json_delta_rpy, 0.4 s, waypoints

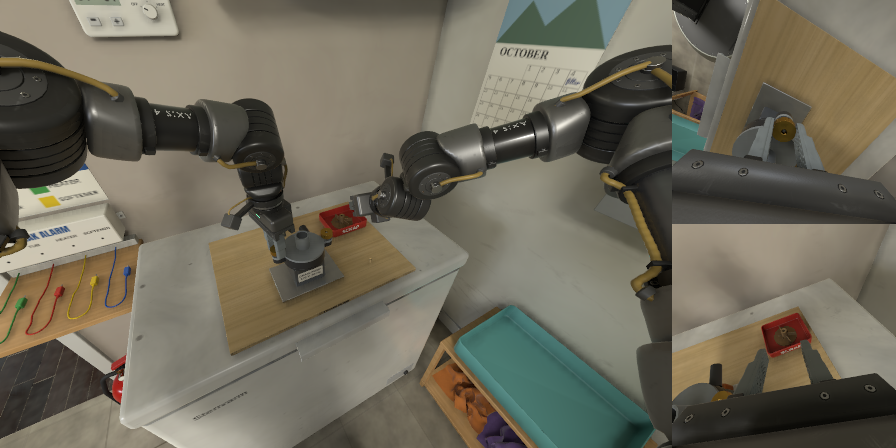R 657 -186 180, 81 10 -57, 12 -99 0, 46. L 573 40 139, 0 0 -100, 86 51 0, 28. Base. Camera 135 -16 548, 77 -15 -62, -19 -98 0

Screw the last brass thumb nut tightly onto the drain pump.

{"right": {"position": {"x": 0.1, "y": -0.1, "z": -0.3}}, "left": {"position": {"x": 0.3, "y": 0.0, "z": 1.0}, "rotation": {"roll": -0.1, "pitch": 0.0, "yaw": -54.4}, "grip": 0.01}}
